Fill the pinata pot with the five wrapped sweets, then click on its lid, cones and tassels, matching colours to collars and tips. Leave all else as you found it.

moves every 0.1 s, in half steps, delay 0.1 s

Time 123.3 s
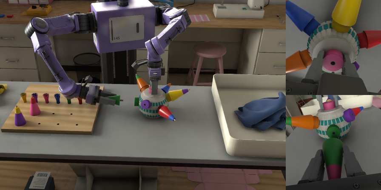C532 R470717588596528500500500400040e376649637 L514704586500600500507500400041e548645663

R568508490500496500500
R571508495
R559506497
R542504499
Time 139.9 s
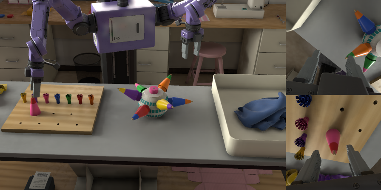C532 R379702580481598491542500409055e389608658 L557673616500600500414500448059e584626695

hold
hold
hold
R500498502
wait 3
R496532498
R495564493502500500500
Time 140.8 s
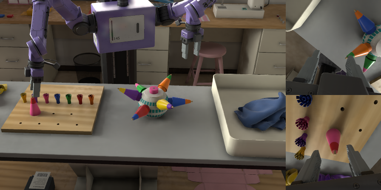C532 R378703580481598491542499409055e389608658 L557673616500600500414500448059e584626695

R487596492
R483604490e492546451
R485588492e489540460
R488560497
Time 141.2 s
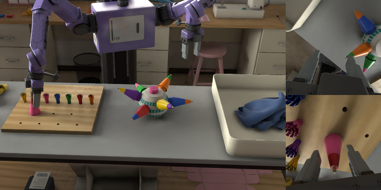C532 R376719578481598492542501409055e388615650 L557673616500600500414500448059e584626695

R494532499
hold
hold
R500502500500500500481
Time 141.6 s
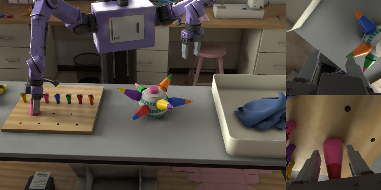C532 R376723578481598492542501409055e388617648 L557673616500600500414500448059e584626695

hold
hold
hold
R500496500
R500476500
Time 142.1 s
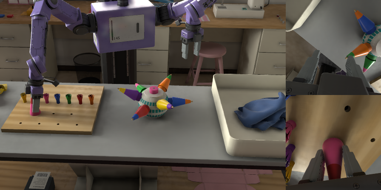C532 R375723578481598492542501409039e388617648 L557673616500600500414500448059e584626695

R504452500
R524436499
R552432500
R588438503e542464519
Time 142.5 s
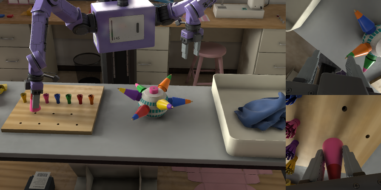C532 R379714578481598492542500409039e390612651 L557673616500600500414500448059e584626695

R614446506e554464517
R631452512500496500500e559466515
R637454515502490498500
R637458517505480495500
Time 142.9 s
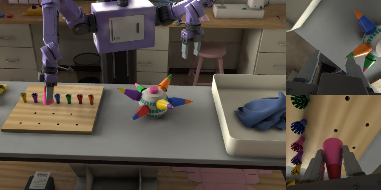C532 R399706579481598491544500410039e399607654 L557673616500600500414500448059e584626695

R635460517505468493500
R631462516507460493500e519490510
R629462516507454491500
R629462516505452491500
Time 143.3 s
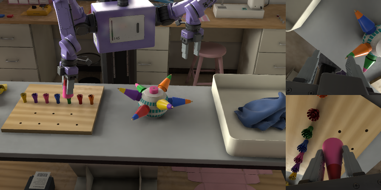C532 R421699582486599491561502421039e404604656 L557673616500600500414500448059e584626695

R631460516505450491500
R635460515503450490500
R637460515501450492500e523502491
R639460515499450494500
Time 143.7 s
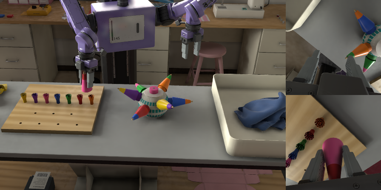C532 R443693584493599491581500441039e408604656 L557673616500600500414500448059e584626695

R639460513499450494500
R639458513497450496500
R642458512494450497500
R642458512492452499500e560510487
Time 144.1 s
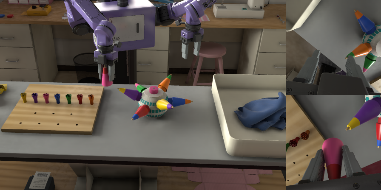C532 R466686586498599488594497467039e416604654 L557673616500600500414500448059e584626695

R644458510492452501500e566514484
R642460508490454503500e574520485
R643462504489454505500
R639466501491460505500
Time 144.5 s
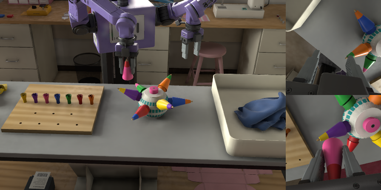C532 R490679588500598483600498493039e428607651 L557673616500600500414500448059e584626695

R633472500492468503500
R615490498496480501500
R591506497
R557512497498496500500
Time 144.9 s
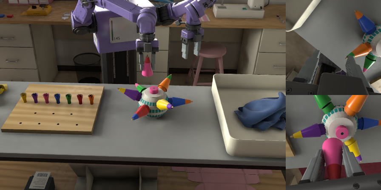C532 R510676588501598480600501508039e443614650 L557673616500600500414500448059e584626695

R529508498
hold
hold
hold
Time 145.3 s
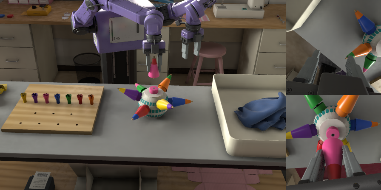C532 R514677587501598479600500508039e446616649 L557673616500600500414500448059e584626695

hold
R500524496
R501548494
R501566494
R500568496e502516484
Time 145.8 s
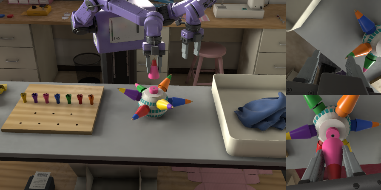C532 R514682587501598479600500508039e447618648 L557673616500600500414500448059e584626695

R500556500
R500540500
R500530502
R500526500
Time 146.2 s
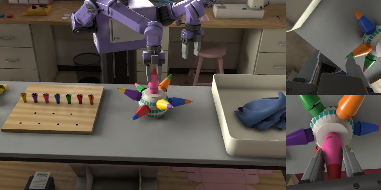C532 R514691586502598479600500508039e447620647 L557673616500600500414500448059e584626695

R500524500
R500518498
R500514500
R500516500
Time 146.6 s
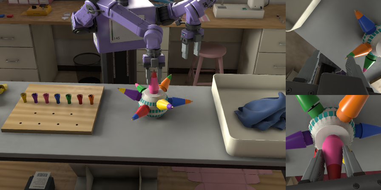C532 R514694586502598479600500509039e447620646 L557673616500600500414500448059e584626695

hold
hold
R498510500
R498504500
hold
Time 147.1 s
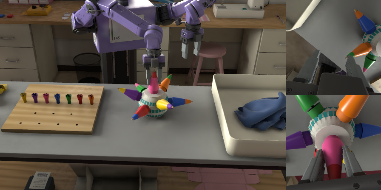C532 R514694586502598478600500509039e447620646 L557673616500600500414500448059e584626695

hold
hold
R498500500
R498496500
hold
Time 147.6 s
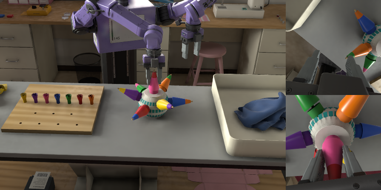C532 R514694586502598479600500509039e447620646 L557673616500600500414500448059e584626695

hold
hold
R500496500500500500516
hold
hold
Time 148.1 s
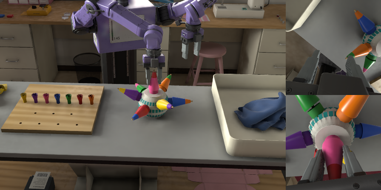C532 R514693586502598479600500509055e447620646 L557673616500600500414500448059e584626695

hold
R500496502
R497466508500504500500
R494428513500510500500
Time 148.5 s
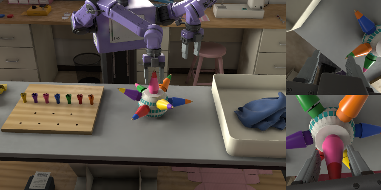C532 R514692587501598479600500508055e447619647 L557673616500600500414500448059e584626695

R488394517500522502500
R478376517498532504500
R454378510498542504500e484462532
R427392501498546504500
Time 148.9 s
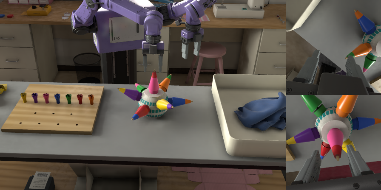C532 R510674589497598478600501492055e446613653 L557673616500600500414500448059e584626695

R396422491500548504500
R372456488500548504500 L494498497
R360486489500548504500 L473496487
R354508490498548504500 L447492471
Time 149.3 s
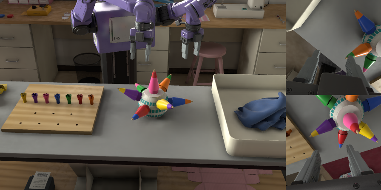C532 R492664588490597479594503466055e437606657 L556673615500600500414500448059e584626694

R354522494498548504500e428464525 L419486458500496500500
R353530496498548504500 L400482449500494500500
R355536500500548504500 L392484442500490500500
R357538502500546504487 L391488438500486500500
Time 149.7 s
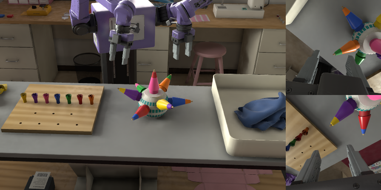C532 R468668587483597481581503441055e426600661 L542671608500600501416501446059e573624684

R358540507500546504500 L394492432498484500500
R360542507498546504500e453486520 L394498428498484500500
R360544509498548504500e456490517 L400502425498484500500
R360544511498548504500e458494515 L408508428498486500500
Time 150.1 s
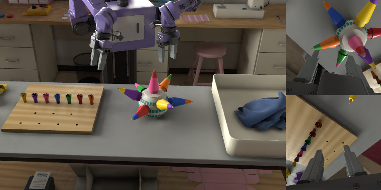C532 R444675587477596486562503422042e418597665 L525670596500600501421501438059e555626673

R361544513500548504500e464496512 L425518440498488502500
R361544515500548504500e467498510 L443526455
R363544517498548504500e471498506 L467522472
R365544517497548506500e471500502
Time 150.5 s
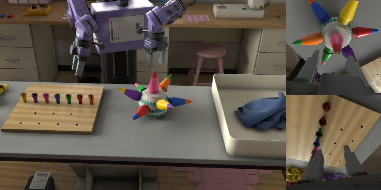C532 R421682590472596492538503408042e412597667 L514673588500600501424500434059e540633666

R365544519497546506500
R365544519497546506500
R364544521498546504500
R364544521498548504500e469512486
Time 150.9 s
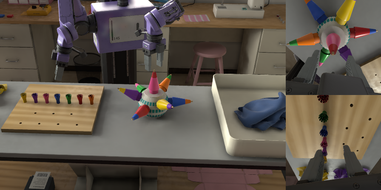C532 R398690593469595499512503401042e407597666 L513674587500600500425500434059e539633666

R364546523498548504500e466514482
R364546525498548504500e465518477
R368546526498546504500e467520476
R376544525500542504500e467522474
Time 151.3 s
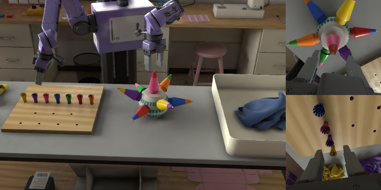C532 R376697597468595506485501401042e401600663 L513674587500600500425500434059e539633666

R397546521500536504500e469524472
R419548518500528504500
R450536512498518504500
R475518507
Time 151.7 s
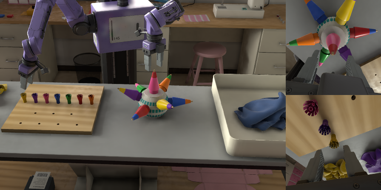C532 R361705600468594512467501406042e397604659 L513673587500600500424500434059e539633666

hold
hold
R500500500500500500500
hold
R496514500 L502516498
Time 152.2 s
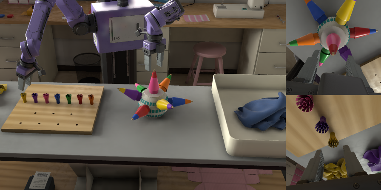C532 R360705600468594511466500406042e396604658 L513673587500600500425500434059e539633666

R490536503 L504544497500500498500
R483558506 L506576497
R479572507e482530469 L504604497
R477570507e479530471 L500604498
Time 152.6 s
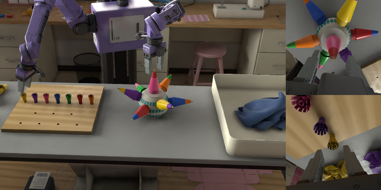C532 R358712601468594512466500406042e395607655 L514681586501600500424500434059e543637665

R481556508 L500582500
R487536506500500500500 L500550502
R493518505 L500524502
hold
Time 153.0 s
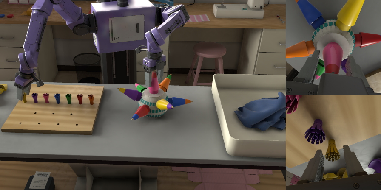C532 R355721602468594512466500406042e393611652 L514694586501600500424501434059e546641664

hold
R500502500500500500482 L500500500500500500478
hold
hold
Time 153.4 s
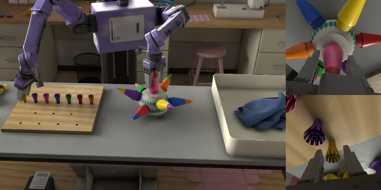C532 R355721602468594512466500406027e393611651 L514695586501600500425501434041e546641664

hold
R500488500
R500466500500500500497 L500500500500498500494
R504442497499498494500 L500500500500496500500
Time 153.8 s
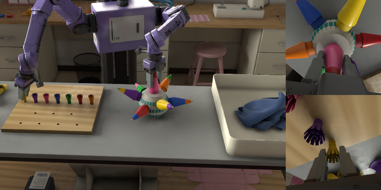C532 R355720602468594512466500406026e393610652 L514695586501600500425501434041e546641664

R513422492496496483500
R538420485496494471500e479472554 L500502500500496500500
R574432475493492463500e495474542 L500506500
R608450473493488459500e511480526 L500508500
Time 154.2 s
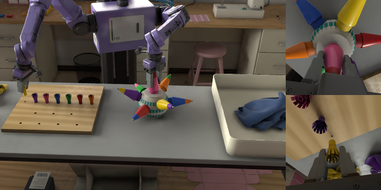C532 R360707600480598509469502405026e391605660 L514695586501600500426500433041e546641664

R634468474491488457500e512484520
R646480478492488455500e498492520
R651488483492488453500e481498520
R653488485492488453500e470504516
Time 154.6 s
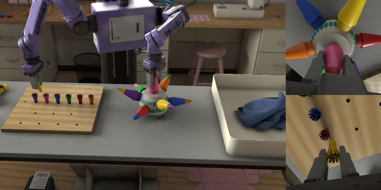C532 R383703596504600503476504403026e392603664 L514695586500600500426500433041e546641664

R655486487492488451500e462510511
R655484487492488453500e461514507
R653482489492488453500
R653482487492488453500
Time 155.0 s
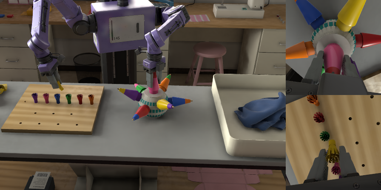C532 R408701594530595500485505401026e386605665 L514695586500600500426500433041e546641664

R653480485492488451500
R651480485492488451500
R649478482492490451500e464546465
R646480480494490455500e467552458
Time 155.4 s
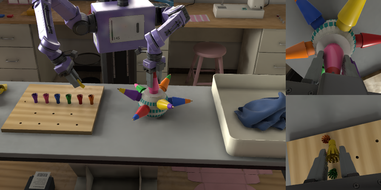C532 R433697591555584499493503400026e381610661 L514695586500600500426500433041e546641664

R640484479493490457500e472560450
R627494480494494465500e488552448
R611506484495496477500e508538451
R582512488498498488500
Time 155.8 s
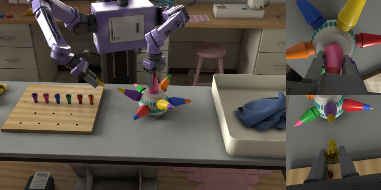C532 R454696588570571499498501400026e379618653 L514695586501600500426500433041e546641664

R549510494499500494500
R523506497
hold
hold
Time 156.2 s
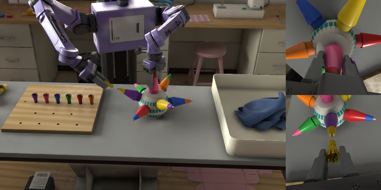C532 R460697588572569499499500400027e381619650 L514695586501600500426500433041e546641664

hold
hold
hold
R500502498
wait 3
R508508497
R516514498
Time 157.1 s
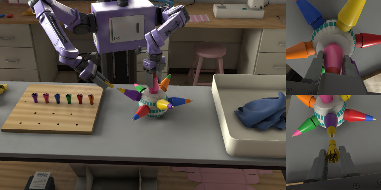C532 R461697588572569499498500400027e381620650 L514695586501600500426500433041e546641664

R523516497
R525514497
R522512499
R522510499
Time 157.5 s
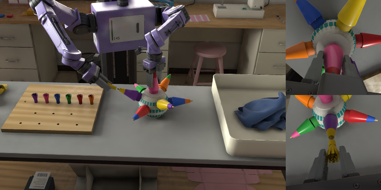C532 R464700587572569499498500400027e383620648 L514695586500600500426500433041e546641664

R520510499
R520510499
R514508498
R510506499
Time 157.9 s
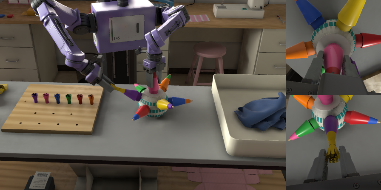C532 R467701587572569499498500400027e385621646 L514695586501600500426500433041e546641664

R508506499
hold
R504504499
R502502500
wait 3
R500500500
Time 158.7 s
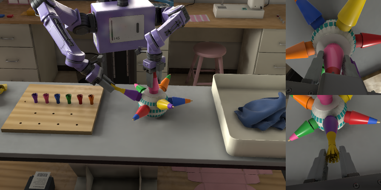C532 R467701587572569498498500400027e385620646 L514695586501600500426500432041e546641664

R496500500
hold
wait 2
R496500500500500500516
hold
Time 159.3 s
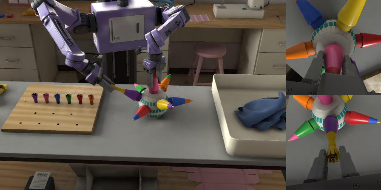C532 R467701587572569499498500400027e385621646 L514695586500600500426500432041e546641664

hold
hold
R488488499502498502500
R466468500503498504500
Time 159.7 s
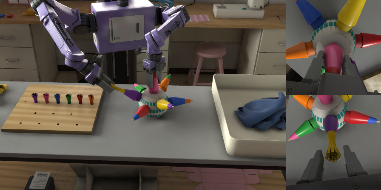C532 R466700587572569499498500400043e384620647 L514695586500600500426500432041e546641664

R437450500506496513500
R415440502511490524500
R399446504516486534500
R387458504517486540500
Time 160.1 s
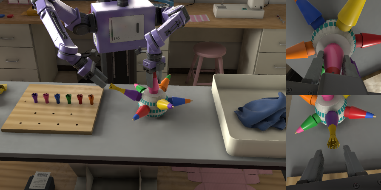C532 R454692588564576505502505400043e384614653 L514695586501600500426500432041e546641664

R380476507515486544500
R375494513510488546500e516476518
R375508517508490547500 L500506500
R378518521504492549500 L500502500
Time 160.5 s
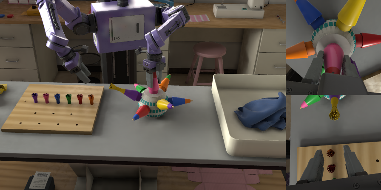C532 R434689590543589514506513401043e387610656 L514695586501600500426500432041e546641664

R384522524500494548500 L500500500500492500500
R390524527498498548500 L500500500500480500500
R396524527494500548500 L502500500500458500500
R400524528492502549500e533468530 L502500500500432500500
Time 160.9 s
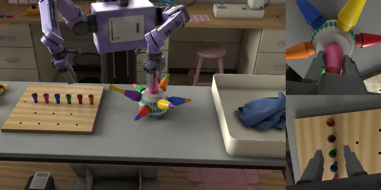C532 R415693593518597514504514401043e391605661 L514695586500600500433500426041e547641664

R404524526492504549500 L502500500500410500500
R406524525490506547500 L500500500500392500500
R411528521490508547500 L500500500500388500500
R415532518488508547500 L500500500500390500500
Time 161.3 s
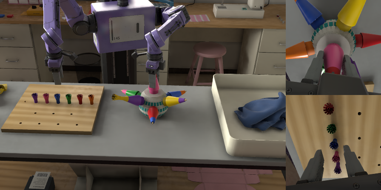C532 R400697598492599509498509400043e398600665 L514695586500600500483500401041e547641664

R426540515488508545500 L500500500500404500500
R438550510489508539500e563500478 L500500500500424500500
R457546507492506531500e552506474 L500500500500450500500
R475532503e531508480 L500500500500472500500
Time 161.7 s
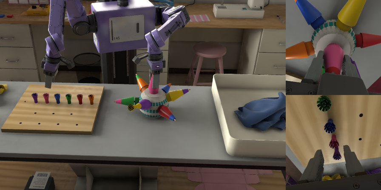C532 R389704599469595504492502400043e408599662 L514695586500600500530500405041e547641663

hold
R496504501
hold
hold
hold
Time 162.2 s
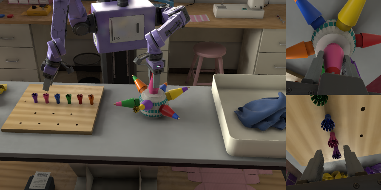C532 R387706600466594503492500400043e410600661 L514695586500600500535500406041e547641663

hold
R502498500500502500500
hold
R500498502
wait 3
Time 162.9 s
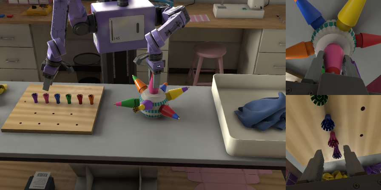C532 R387706600466594504491500400043e410600661 L514695586500600500535500406041e547641663

R494524499 L500504502
R488548501 L500508502
R482568502
R478572501
